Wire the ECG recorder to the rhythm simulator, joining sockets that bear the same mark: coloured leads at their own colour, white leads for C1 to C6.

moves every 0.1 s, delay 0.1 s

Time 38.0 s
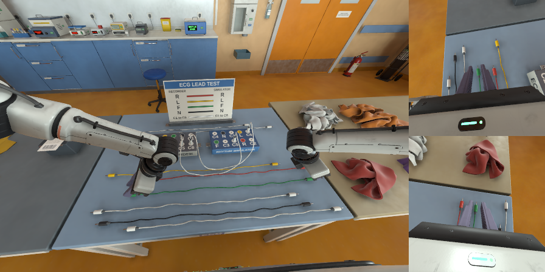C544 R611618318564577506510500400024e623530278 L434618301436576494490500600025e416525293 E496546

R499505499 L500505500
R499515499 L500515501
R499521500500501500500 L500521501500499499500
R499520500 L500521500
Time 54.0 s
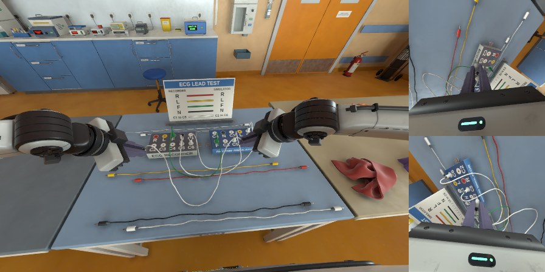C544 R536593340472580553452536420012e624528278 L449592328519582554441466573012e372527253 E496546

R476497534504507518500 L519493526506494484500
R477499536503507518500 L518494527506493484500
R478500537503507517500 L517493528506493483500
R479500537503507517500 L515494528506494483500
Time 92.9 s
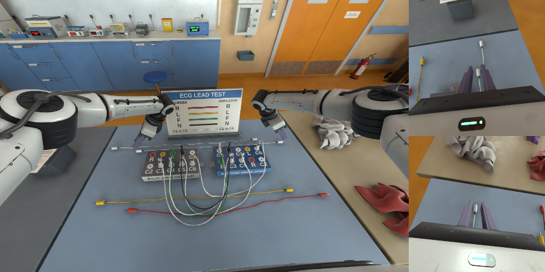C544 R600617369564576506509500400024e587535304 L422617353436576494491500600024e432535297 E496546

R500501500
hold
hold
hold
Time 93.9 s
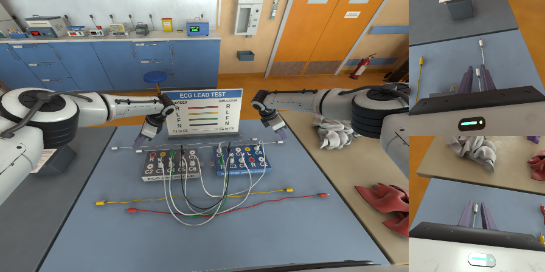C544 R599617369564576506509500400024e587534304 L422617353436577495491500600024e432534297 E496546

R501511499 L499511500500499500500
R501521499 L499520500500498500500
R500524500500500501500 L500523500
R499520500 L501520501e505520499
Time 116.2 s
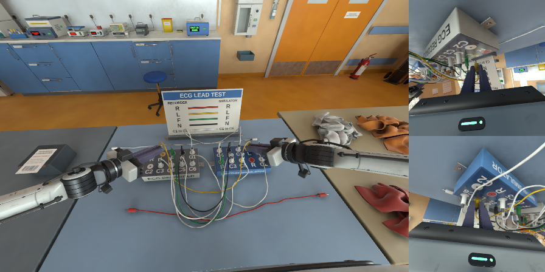C544 R552617350456563563418500443012e633539264 L455610342550542576417500555012e371556241 E496546

L500508500
L500508500
L500507500e501502502
L500509499
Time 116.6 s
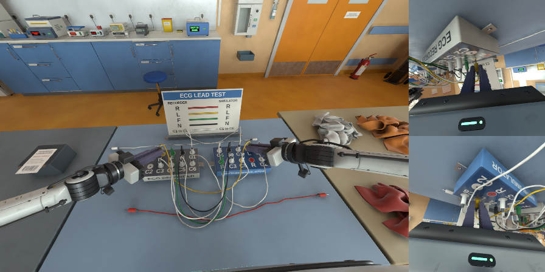C544 R552617350456563563418500443012e633539264 L455614342550541577416500555012e372559240 E496546

hold
hold
hold
L500507499
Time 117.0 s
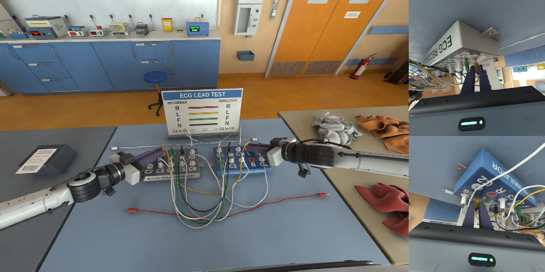C544 R552617350456563563418500443012e633538264 L455615342550540577416499555012e372559240 E496546

L499511499498500501500
L499515499497500501500
L499518498
L498518498496500502500
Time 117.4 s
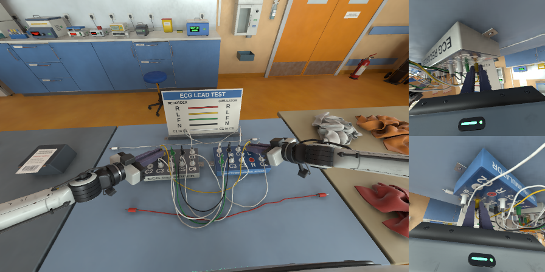C544 R552617350456563564418500443012e632539265 L455615342550539577417499555012e373561240 E496546

L498517498
L499506499497499501500
L500500500499499500500
L500498500
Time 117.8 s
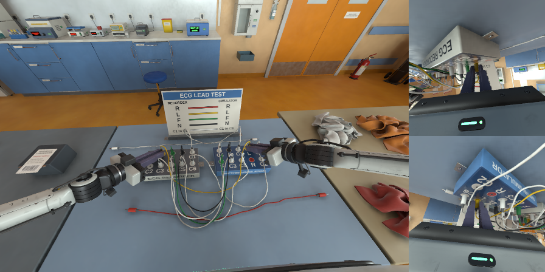C544 R552617350456563563418500443012e632538264 L455616342550541577416500555012e373560240 E496546

hold
hold
R501500500500501500513 L500498500500500500513
hold
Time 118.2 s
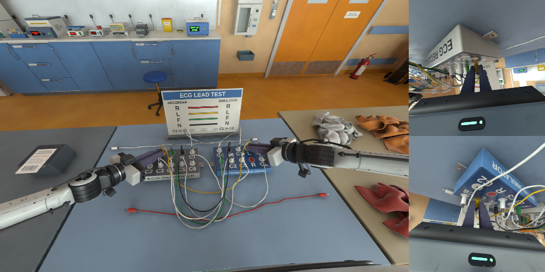C545 R552616350456563563418500443012e633539264 L455616342550541576416500555012e372559241 E496546

hold
hold
hold
hold
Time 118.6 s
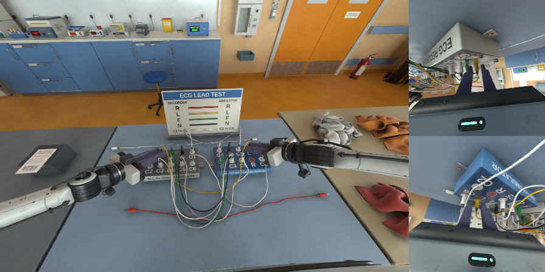C544 R552616350456563564418500443024e633539264 L455616342550541576416500555025e372559241 E496546

R501496499 L500497499
R502488496 L498490497
R503479495499499498500 L496481494499501502500
R504471495498497495500 L496473493498502505500e492471500
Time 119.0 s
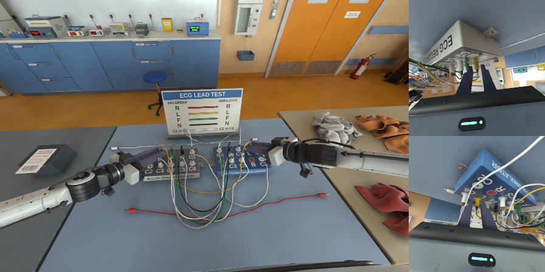C545 R553613349456564563418500443024e634536261 L454613341550542576416500555025e371555240 E496546

R504467495497496493500 L495469494496503507500e492466500
R505466493496496492500e503487491 L496469492494503509500e494468500
R506467492495495492500 L495469491494503510500
R509472489494494490500 L496474488493505511500
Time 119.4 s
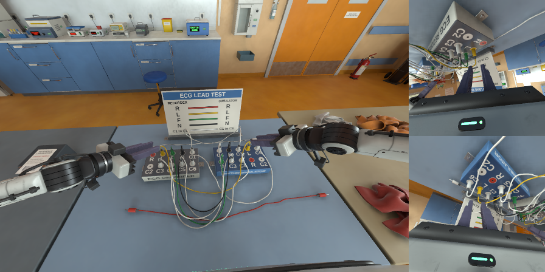C544 R555599346460571558421506439025e635529257 L452599337547552571419494558025e368541239 E496546

R512478487494493487500 L496479486491506513500
R515485486493492486500 L497486484490506515500
R517491486493492486500 L497492483491506515500
R518496486493492487500 L497496483491506515500
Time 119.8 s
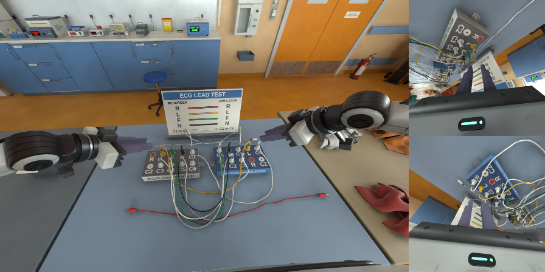C544 R561590340469583547430514430025e636526256 L450591331540569560426486566025e368534241 E496546

R518499485493493486500 L497498483491506515500
R519501485493493486500 L496500484491506515500
R520502485493493486500 L496501484491506515500
R521503485493493486500 L496502484491506515500
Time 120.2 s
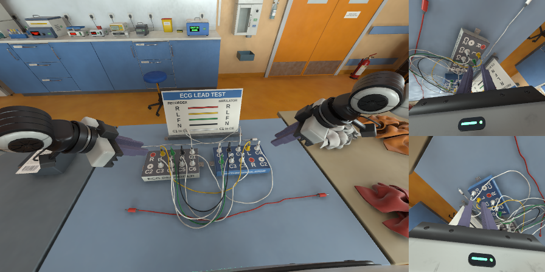C544 R570589334482592535443519420025e635524258 L448590323527584547437479575025e370530248 E496546

R521504485494492486500 L495503483491506515500
R522505484494492486500 L495505482491505516500
R522506483493493486500 L495505481491505516500
R523507482493493486500 L495506481490506515500
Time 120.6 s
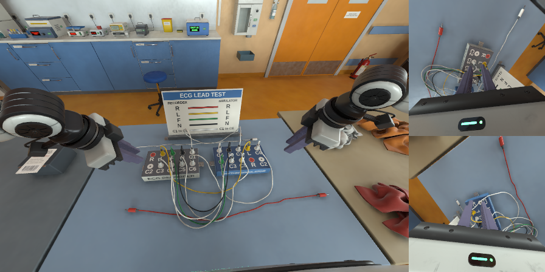C544 R579591327499597525457522413025e634523259 L446592316510594533449476583025e375525258 E496546

R525507482493493486500 L494507480490506515500e515488522
R526508481493493487500 L495508479491505515500
R527510480493493487500 L495509478491505515500
R528511480494493486500 L494511478491506515500
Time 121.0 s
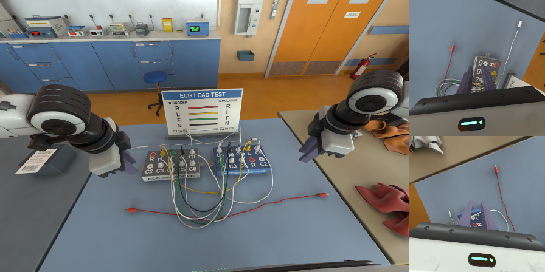C544 R590594318516597516471520406025e635524257 L444595307490598519461479590025e382521267 E496546

R528512480494493486500e502500495 L494513477491506515500
R528513479493493486500e502502496 L494514476491505515500
R528514480493492486500e502509497 L494514477491505515500
R527516481493492486500e501510499 L494516479491506515500
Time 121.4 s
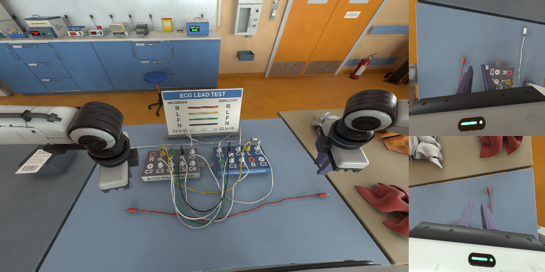C544 R603600309535593510486515402025e636526255 L441600296469595508474484595025e391521278 E496546

R525516482493493486500 L495517481491506515500
R520518486494493486500 L495519484491506515500e533509524
R516522490494493486500e495508514 L496522488491506515500e538504524
R510524494494493487500e491508523 L496524493492505514500e538508521
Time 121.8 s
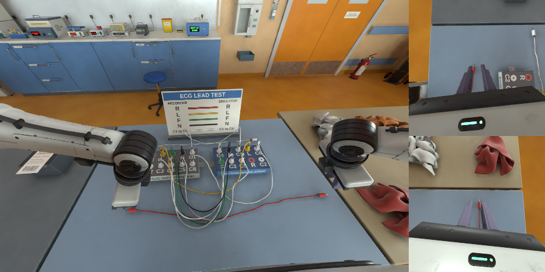C544 R613608303554584506500507400025e635530258 L439609288448585499486493599025e406525289 E496546

R505524498494494489500e487505530 L497523498493504512500e532515516
R501517500497496493500e490501522 L498517499495503507500
R500510500e495503509 L499510500
R500504500500500500500 L500504500
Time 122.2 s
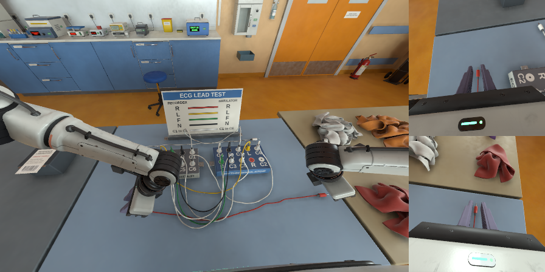C545 R615617301564576505508500400025e631531267 L438617287436576495492500600025e415529293 E496546

hold
hold
R497510499 L502510500500505499500
R496520498500501501500 L504519500500510499500
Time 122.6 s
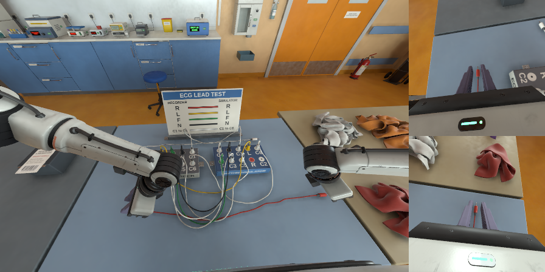C544 R615617302564577505508500400025e630532268 L438618288436577496493500600025e416530293 E496546

R497522499 L503521500500509500500
R498519499e496512504 L501519500500505500500
R498515499 L501515499
R500511500 L501511500
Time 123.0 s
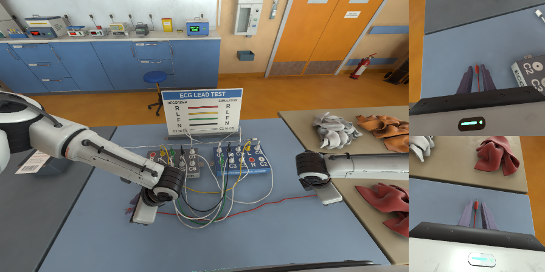C544 R613627301564577504507500400025e629536271 L439627287436577502504500600025e419536294 E496546

L500506500
R500502500
hold
R500501500500500500476 L500501500500500500476
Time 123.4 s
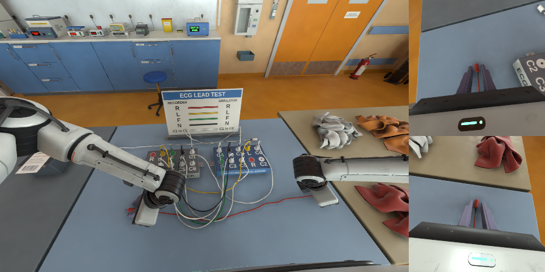C544 R613628301564577505507500400024e628537272 L439629287436577502504500600024e419537295 E496546

hold
hold
hold
hold
hold
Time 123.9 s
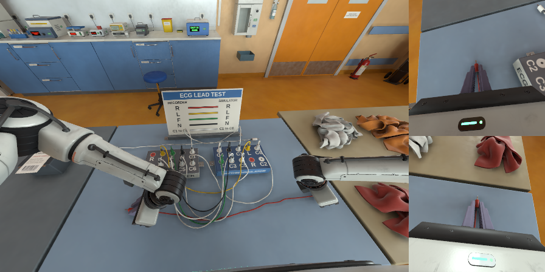C544 R613628301564577504507500400011e628537272 L439628287436577503504500600011e419537295 E496546

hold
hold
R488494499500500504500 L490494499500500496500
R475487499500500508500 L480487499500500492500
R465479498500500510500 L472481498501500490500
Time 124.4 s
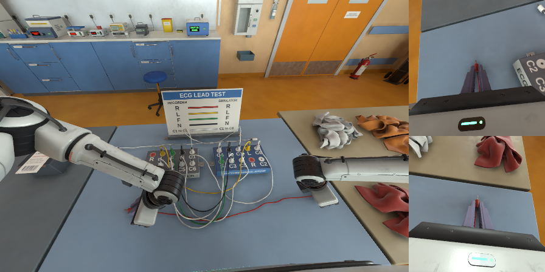C545 R609627301561579505507500400011e628535271 L436627287439579503504500600011e410532291 E496546

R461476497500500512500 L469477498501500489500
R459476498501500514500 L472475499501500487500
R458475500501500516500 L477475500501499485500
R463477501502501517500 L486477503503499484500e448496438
